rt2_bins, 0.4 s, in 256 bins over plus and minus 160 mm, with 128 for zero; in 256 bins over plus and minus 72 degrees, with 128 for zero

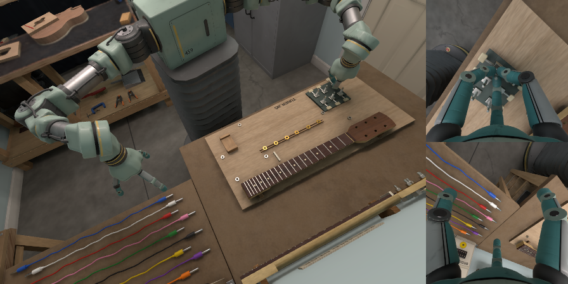R 418 -422 167, 1 0 -100, 0 100 0, 142, tips 0 -82 147, 71 41 147, -71 41 147. L 462 424 69, -21 27 -94, 52 85 12, 3, tips 0 8 146, 9 -5 146, -9 -5 146. Base. Camera 795 -282 739, -51 17 -84, 53 83 -16

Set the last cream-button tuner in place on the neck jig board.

0 128 128 128 128 128 128 0 128 128 128 128 128 128 128 128 128 128 128 121 128 129 128 255 128 124 126 122 131 124 134 132 124 128 128 128
